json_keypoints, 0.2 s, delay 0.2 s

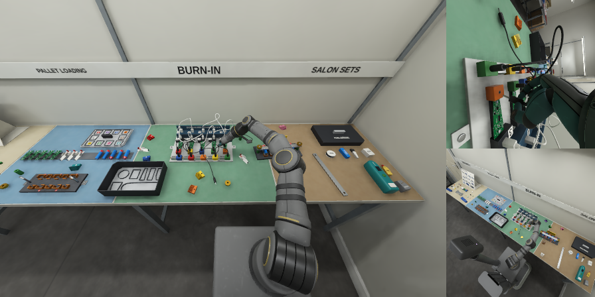R 627 158 62, 43 22 -87, -46 89 0, 1, tips 14 28 90, 16 47 92, 6 37 53. Base. Head 0 48. Camera 19 159 699, 67 0 -74, 0 -100 0
{"arm": {"points": [575.7, 130.8, 167.0, 632.2, 148.3, 62.0, 622.3, 167.2, 62.0], "thumb": [14.2, 28.1, 90.2], "index": [16.3, 46.7, 91.7], "middle": [5.6, 37.4, 53.2]}, "base": [0.0, 0.0, 0.000], "head": [0.000, 0.839]}

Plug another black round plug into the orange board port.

{"arm": {"points": [551.8, 116.5, 154.0, 624.7, 146.4, 63.0, 615.5, 164.1, 63.5], "thumb": [16.8, 43.1, 81.3], "index": [18.7, 33.5, 83.7], "middle": [5.6, 37.5, 53.2]}}
